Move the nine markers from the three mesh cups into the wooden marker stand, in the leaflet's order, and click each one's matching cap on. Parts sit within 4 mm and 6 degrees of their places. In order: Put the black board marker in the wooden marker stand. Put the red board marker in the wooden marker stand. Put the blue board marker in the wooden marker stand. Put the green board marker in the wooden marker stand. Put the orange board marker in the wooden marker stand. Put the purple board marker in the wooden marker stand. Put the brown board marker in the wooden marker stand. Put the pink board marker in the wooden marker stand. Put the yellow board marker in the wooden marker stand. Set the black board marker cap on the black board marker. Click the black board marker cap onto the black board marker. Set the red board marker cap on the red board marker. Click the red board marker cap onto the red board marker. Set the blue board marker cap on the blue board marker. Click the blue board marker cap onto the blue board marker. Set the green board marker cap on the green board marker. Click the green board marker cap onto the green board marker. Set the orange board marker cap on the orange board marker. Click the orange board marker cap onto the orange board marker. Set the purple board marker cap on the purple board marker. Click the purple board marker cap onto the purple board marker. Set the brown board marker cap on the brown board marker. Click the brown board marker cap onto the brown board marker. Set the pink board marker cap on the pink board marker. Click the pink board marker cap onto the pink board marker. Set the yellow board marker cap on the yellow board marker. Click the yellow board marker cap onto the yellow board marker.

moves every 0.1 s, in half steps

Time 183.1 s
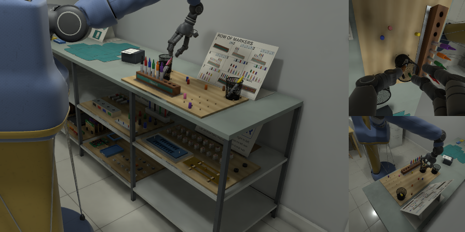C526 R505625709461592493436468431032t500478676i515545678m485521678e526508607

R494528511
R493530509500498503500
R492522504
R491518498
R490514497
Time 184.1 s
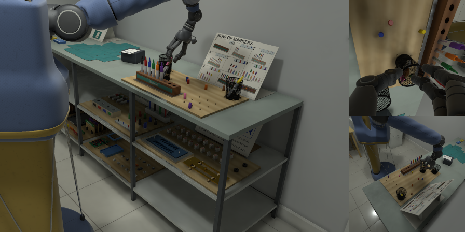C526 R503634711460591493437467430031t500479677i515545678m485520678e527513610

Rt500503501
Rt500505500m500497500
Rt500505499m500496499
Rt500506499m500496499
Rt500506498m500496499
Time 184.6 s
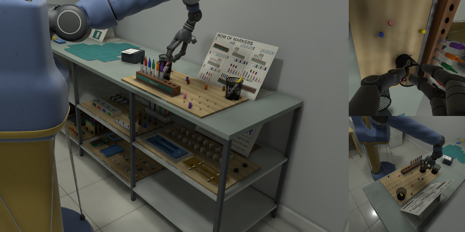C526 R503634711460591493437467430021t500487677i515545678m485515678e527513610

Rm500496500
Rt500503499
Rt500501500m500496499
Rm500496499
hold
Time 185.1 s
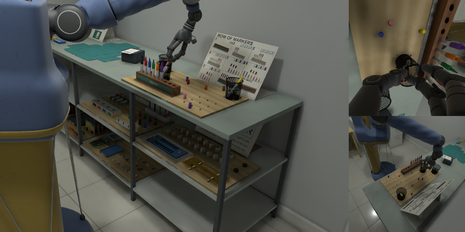C526 R503634711460591493437467430015t500490676i515545678m485510677e527513610

hold
hold
hold
hold
R500482497
R501466498501500496500
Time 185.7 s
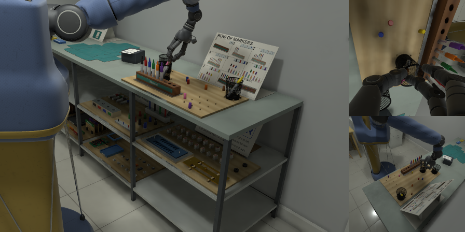C526 R503633711459591493437466430014t500490676i515545678m485508677e527513610

R498446499501500488500
R492432497502500481500
R488414496504500475500
R486402495505500471500
R484394495505500468500
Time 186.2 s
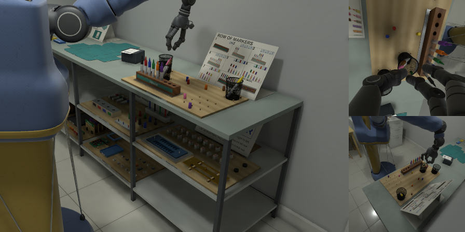C526 R502614711476597496432481429014t500490676i515545678m485508677e521498605

R481394495505500468500
R479398494503500470500
R479404491502500474500
R484408485501502486500
R492410478
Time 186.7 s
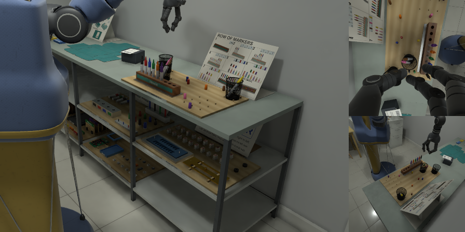C526 R498588709500600500429500430014t500490676i515545678m485508677e508477600

R498422476500504500500
R496440476
R491468463498504499500e491484473
R490494444e489480456
R491514427500504500500e501492443
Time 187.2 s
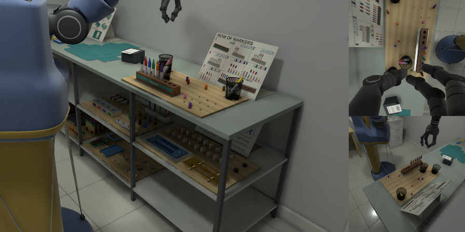C526 R497577700501600501427501432014t500490676i515545678m485508677e504470589

R490522421500506500500
R491524433
R494522449499504502500
R494510472
hold
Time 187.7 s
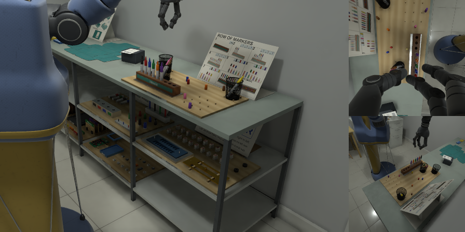C526 R496582685500600501425501434014t500490676i515545678m485508677e509473576

hold
hold
Rt500497500m500503500
hold
Rt500497500
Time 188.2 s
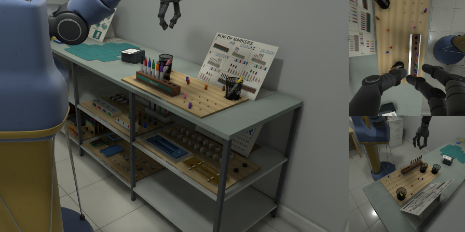C526 R496582685500600500424500434017t500488676i515545678m485510677e509473576

Rt500496500m500503500
Rt500496500m500503500
Rt500496500m500503500
Rt500495501m500504501
Rt500495501m500504501
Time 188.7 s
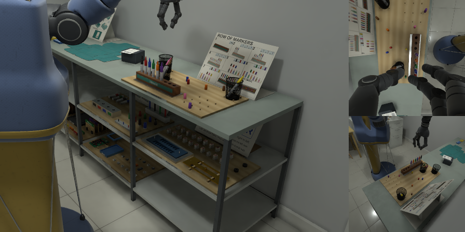C526 R496582685500600500424500434025t500482676i515545678m485514677e509473576

Rt500496501m500504501
Rm500504500
Rm500504500
Rt500499500
R500500500
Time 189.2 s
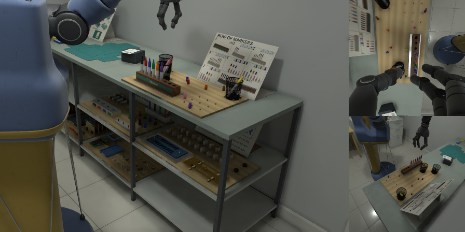C526 R496582685500600500424500434031t500479677i515545678m485520678e509473576

R506512512499498502500
R512526527497494508500
R520544543495490514500
R526558551492486517500
R527564554491484521500
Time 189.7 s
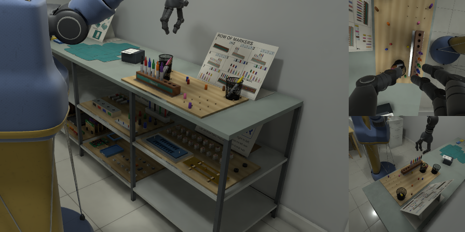C526 R500591694492600495430491429032t500478677i515545678m485520678e511478589

R524562554494482524500e525554588
R523558548494482524500e523558584
R520554543496484522500e513550584
R518552542496486522500e502540585
R517552541497486520500e497538586
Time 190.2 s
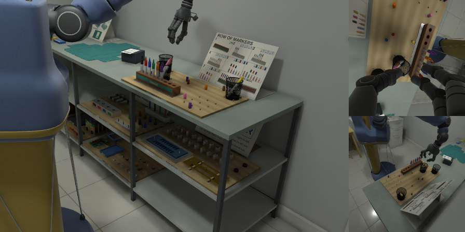C526 R506608707472595485446472421032t500478677i515545678m485520678e514489612

R518556539498488522500e490536588
R510558533500488520500e488536581
R503562525499490517500
R495552514501494511500
R490538503502496507500
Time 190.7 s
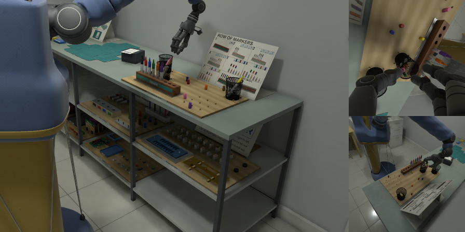C526 R508624716458588479460461417032t500478677i515545678m485520678e511497631

R489518494
hold
R497496498500500500500
hold
hold
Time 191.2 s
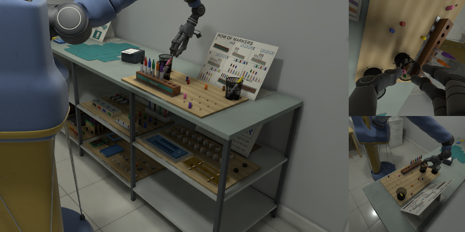C526 R507627715457588478461461417032t500478677i515545678m485520678e512499631

R492512494
R486524489501502498500
R486528489
R486522492
R488518493
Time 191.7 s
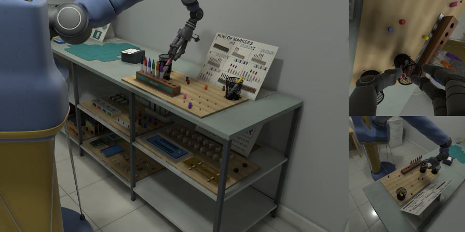C526 R504633714458588479460461417032t500478677i515545678m485520678e515503630

R489514494
R494506495
hold
hold
R498496496
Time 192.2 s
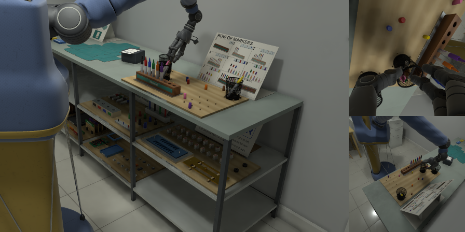C526 R503635713458588479460461417032t500478677i515545678m485520678e516504629

hold
R498496496
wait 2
Rt500503501m500497501
hold
Rt500504500
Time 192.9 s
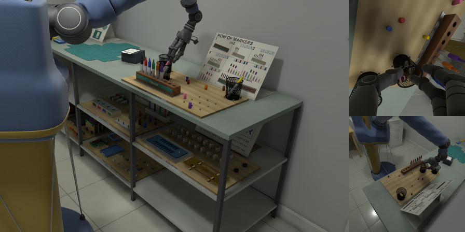C526 R503635713458588479460461417029t500480678i515545678m485518679e516504629

Rt500505499m500496500
Rt500505499m500496499
Rt500505499m500496499
Rt500505499m500496499
Rt500505499m500496499
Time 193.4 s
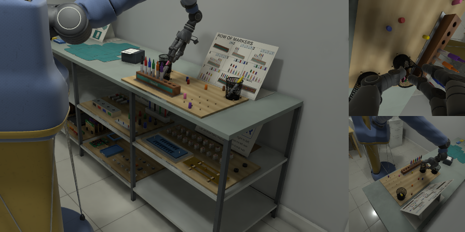C526 R503635713458588479460461417019t500488676i515545678m485513678e516504629

Rm500496499
Rm500496499
Rm500496499
Rt500502500
Rm500496499
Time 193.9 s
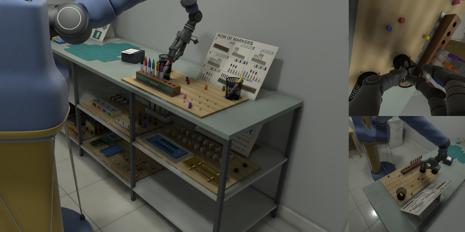C526 R503635713458588479460461417016t500490676i515545678m485511677e516504629

hold
R500494497m500496499
R501480498502500497500m500495498
R501462498503500492500
R497438498505500486500
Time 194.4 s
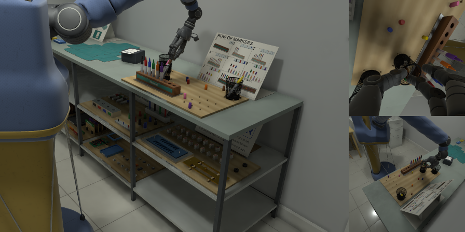C526 R504630713461590481459464416015t500490676i515545678m485510677e515502627

R492422497509500479500
R489406494514500473500
R486394492515500468500
R485388491514500465500
R480386490514498465500
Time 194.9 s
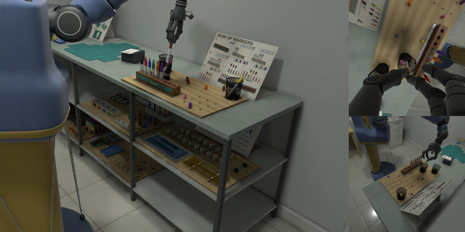C526 R502607712483598492452485413015t500490676i515545678m485510677e510484611

R478390486512500471500
R479392481509502479500
R486400479504504488500
R493410477501506496500
R495436471498508499500
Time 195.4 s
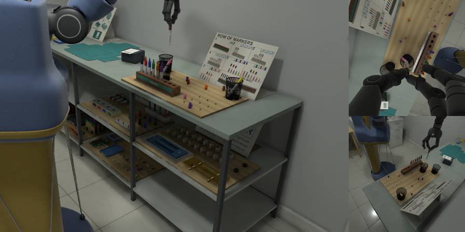C526 R499579707500600501448500414015t500490676i515545678m485510677e501468598

R493462459498508499500
R491492440500508500500
R490512421499510502500
R490522424499510502500
R490520441500508500500
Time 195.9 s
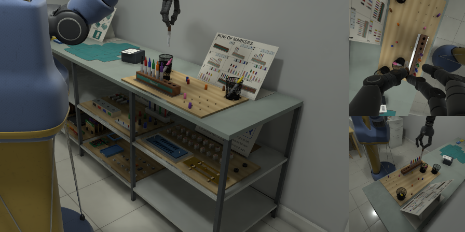C526 R497580691500600501441500419015t500490676i515545678m485510677e505470582

R490512467
R494502488497502500500
hold
hold
R498496496
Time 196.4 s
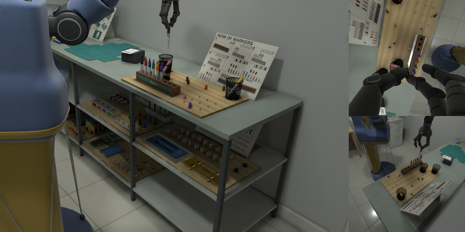C526 R497581689500600500440500420015t500490676i515545678m485510677e506471580

hold
R498496496
R498496496
R498496496
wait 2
R494514478
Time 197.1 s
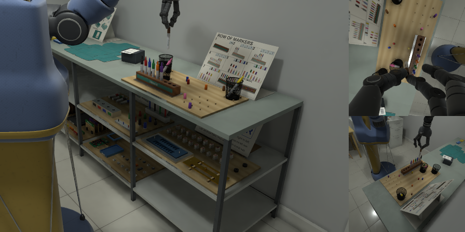C526 R497581688499600500440500420015t500490676i515545678m485510677e506471579

R493528457
R491532440
R491524433
R489504436498504499500
R490488444498510499500
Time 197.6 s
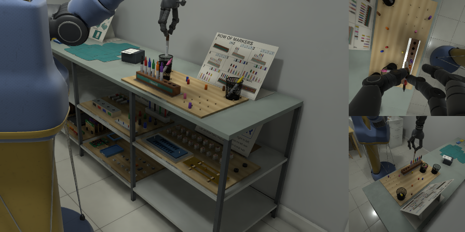C526 R496587674500600500439500421015t500490676i515545678m485510677e511476567

R490506457497516498500
R494540465497518498500
R497576478496520499500
R499596484496518499500
R497600490498510499500
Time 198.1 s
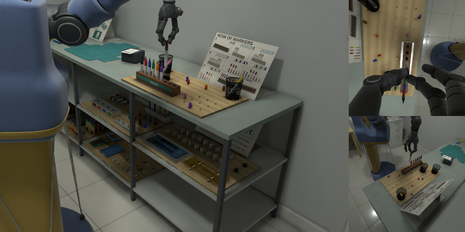C526 R495601666501600497427499431015t500490676i515545678m485510677e516483565

R496588492
R495564494
R495542496
R498518499
R498504499
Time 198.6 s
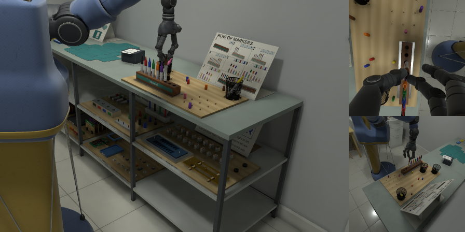C526 R495618665501600497426499433015t500490676i515545678m485510677e522492569

hold
hold
hold
hold
R497498500
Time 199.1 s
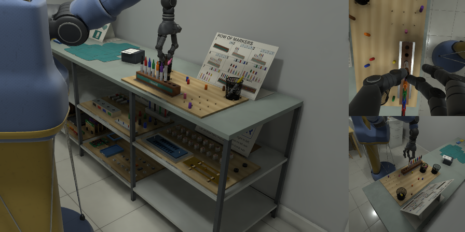C526 R495618665501600498426499432015t500490676i515545678m485510677e522492569

hold
hold
R498496499
hold
hold
R498498496
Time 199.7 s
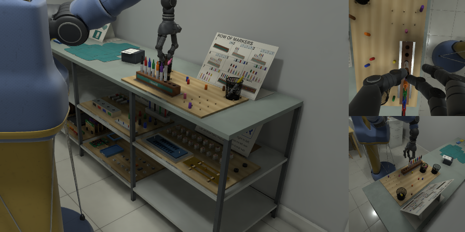C526 R495618666501600498426499432015t500490676i515545678m485510677e522492569

R498500496
R500500497
R498500499
R497504498
R497508498
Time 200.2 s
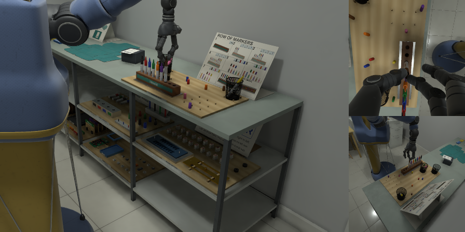C526 R495619665501600498426499432015t500490676i515545678m485510677e522492570

R500510497
R500512497
R497516498
R497520498
R498524499
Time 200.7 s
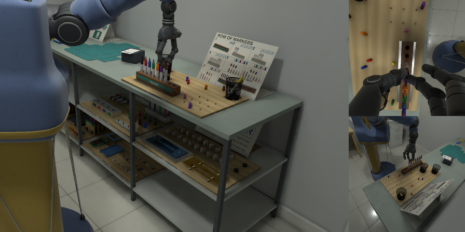C526 R495624665501600498426499433015t500490676i515545678m485510677e524495571

R498524499
R498520499
R497516498
R497508498
hold
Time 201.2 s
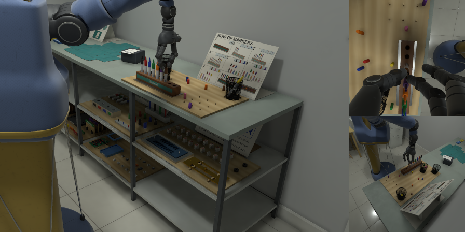C526 R495629665501600498426499432015t500489676i515545678m485510677e526498573

hold
Rt500497499m500503500
hold
hold
Rt500497499m500503499
Rt500496500
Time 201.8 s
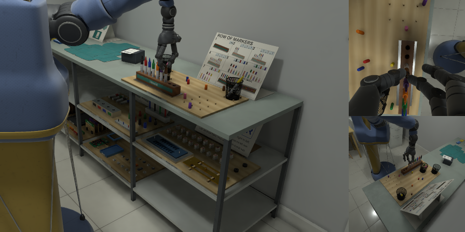C526 R495629666501600498426499432020t500486675i515545678m485512677e526498573

Rt500495501m500503500
Rt500494501m500505501
Rt500495501m500505501
Rm500505501
hold
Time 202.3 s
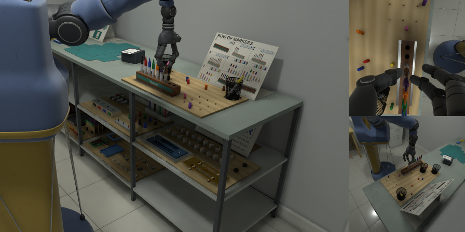C526 R495629666501600498426499432030t500479676i515545678m485518677e526498573

Rm500502501
hold
R498494499t500499500
R497476500
R499454504
R504436518500502503500e485472493
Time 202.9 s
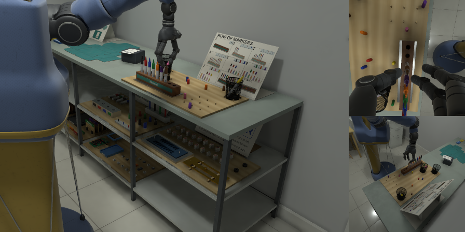C526 R495623667501600498426499433032t500478676i515545678m485521678e525496572

R509428535501502508500
R517440556501504518500
R525460575502506527500
R532484583500508533500
R530500582500508536500
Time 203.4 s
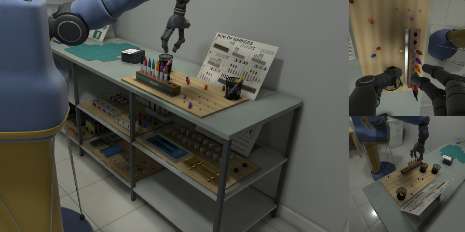C526 R501612685479598498425483436032t500478676i515545678m485520678e525497577

R529510580500508536500
R527516579500508533500
R523520568500508526500e526572561
R519522558502506520500e521564554
R515520552502504517500
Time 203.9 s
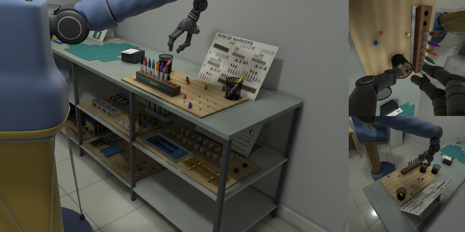C526 R506618704455589499428463441032t500478676i515545678m485520678e531513593

R511526551501504511500
R504536551501502506500
R496538538
R491532521
R491518505503502500500
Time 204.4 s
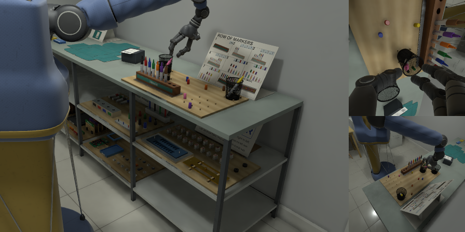C526 R507627714451587498429459442032t500478676i515545678m485520678e531518606

R493504499
hold
hold
hold
R491510495
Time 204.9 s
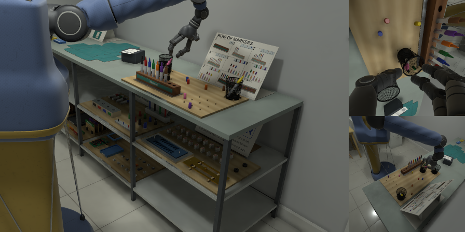C526 R506627714451587500429460442032t500478676i515545678m485520678e531520606

R485524493
R483526492
R484520495
R487516497
R490514497501500498500
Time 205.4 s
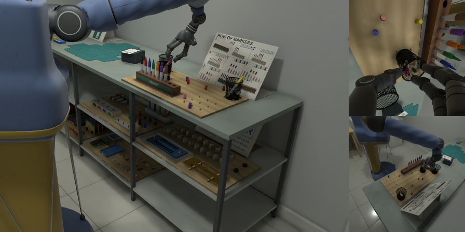C526 R502634714451587500429460442032t500478676i515545678m485520678e533524605

hold
R495500496
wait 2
Rt500503501m500497501
hold
Rt500503501m500497500
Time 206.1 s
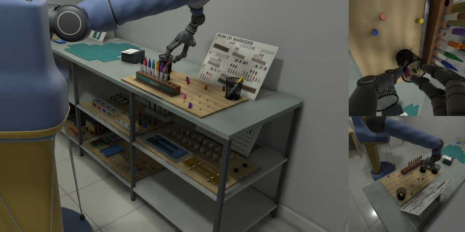C526 R502635714451587500429460442030t500480677i515545678m485519679e533525605

Rt500504500m500495499
Rt500505499m500495499
Rt500505499
Rt500505499m500496499
Rt500505499m500496499
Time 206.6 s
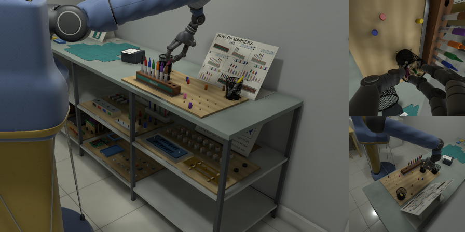C526 R502635714451587500429460442020t500486676i515545678m485513678e533525605

Rm500496499
Rm500496499
Rt500503499m500496499
Rm500495499
Rt500504499m500495498
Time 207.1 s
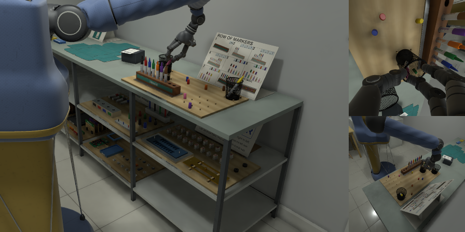C526 R502635714451587500429460442016t500489676i515545678m485510677e533525605

Rt500504500m500495498
R500494497t500503500m500495498
R501482498500500497500
R502468497499500494500
R500450497500500487500
